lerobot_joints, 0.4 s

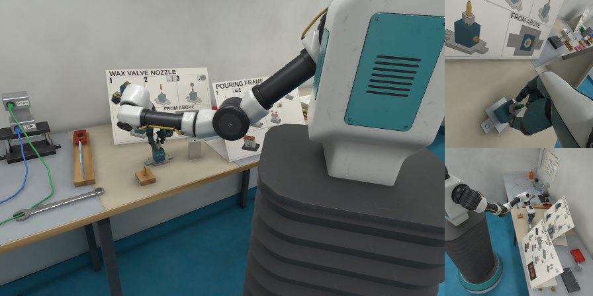R joints 39 -1 50 -37 -99 104, 533 -327 896, 0 0 -100, -28 -96 0, 15, tips 15 26 125, 15 68 125, 6 43 74, -10 40 66, -21 39 60. Torso joints 436. Base. Camera 130 533 1382, 17 -87 -47, -97 -22 5
{"j1.pos": 39.2, "j2.pos": -1.2, "j3.pos": 50.1, "j4.pos": -36.7, "j5.pos": -99.4, "j6.pos": 104.4, "grip.pos": 16, "thumb_x.pos": 15.4, "thumb_y.pos": 25.5, "thumb_z.pos": 124.6, "index_x.pos": 14.9, "index_y.pos": 68.2, "index_z.pos": 125.5, "middle_x.pos": 6.2, "middle_y.pos": 43.0, "middle_z.pos": 73.9, "ring_x.pos": -9.7, "ring_y.pos": 39.8, "ring_z.pos": 65.6, "little_x.pos": -21.4, "little_y.pos": 39.0, "little_z.pos": 59.6, "t1.pos": 435.9, "forward.pos": 0.0, "left.pos": 0.0, "turn_left.pos": 0.0}

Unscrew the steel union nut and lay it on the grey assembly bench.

{"j1.pos": 39.4, "j2.pos": -1.2, "j3.pos": 49.8, "j4.pos": -36.7, "j5.pos": -99.4, "j6.pos": 104.5, "grip.pos": 6, "thumb_x.pos": 15.2, "thumb_y.pos": 32.6, "thumb_z.pos": 124.7, "index_x.pos": 16.0, "index_y.pos": 61.4, "index_z.pos": 125.6, "middle_x.pos": 6.2, "middle_y.pos": 43.7, "middle_z.pos": 73.4, "ring_x.pos": -9.7, "ring_y.pos": 39.9, "ring_z.pos": 65.8, "little_x.pos": -21.2, "little_y.pos": 39.2, "little_z.pos": 58.8, "t1.pos": 435.9, "forward.pos": -0.1, "left.pos": 0.1, "turn_left.pos": 0.0}
